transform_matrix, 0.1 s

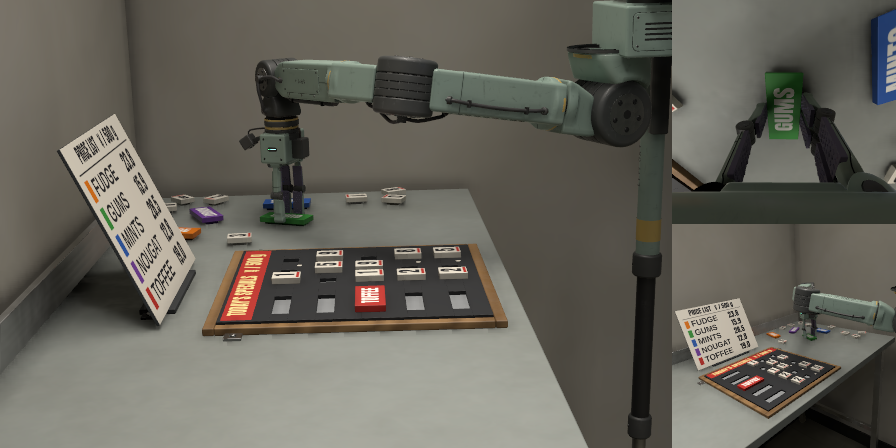R 766 -207 28, -1 0 -100, -45 -89 0, 41. Base. Camera 742 1830 485, -3 -97 -23, -100 4 -4
matrix: 0.895 -0.447 -0.005 0.766 -0.447 -0.895 0.001 -0.207 -0.005 0.002 -1.000 0.028; gripper: 0.041
base: 0.000 0.000 0.000

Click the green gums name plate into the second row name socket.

matrix: 0.889 -0.458 -0.001 0.767 -0.458 -0.889 0.002 -0.202 -0.002 -0.002 -1.000 0.046; gripper: 0.032
